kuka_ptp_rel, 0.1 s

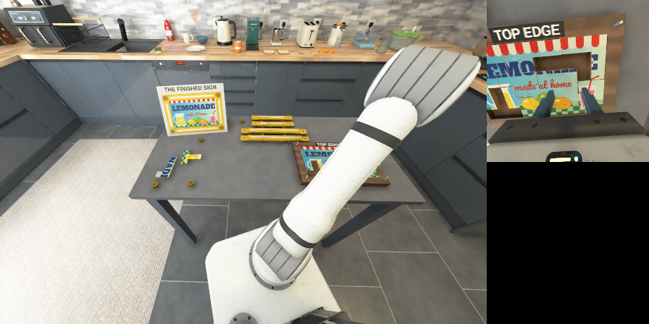R joints 65 27 99 0 54 -46, 291 -487 68, 0 0 -100, -32 -95 0, 53. Torso joints 448. Base. Head -18 50. Camera -3 126 595, 61 -20 -77, -31 -95 0

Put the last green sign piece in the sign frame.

PTP_REL {A1 -1.89, A2 -2.00, A3 2.85, A4 -0.02, A5 -0.87, A6 1.87}
GRIP(88.7)
